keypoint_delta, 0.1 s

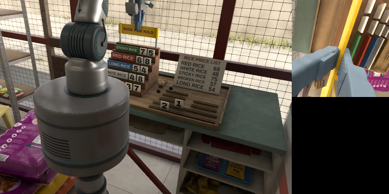R -34 265 1411, 0 100 -1, -40 -1 -92, 4. Base. Camera 594, 2 45 89, 100 -5 0

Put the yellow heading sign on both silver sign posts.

R500505500498501495501501503 B500500500
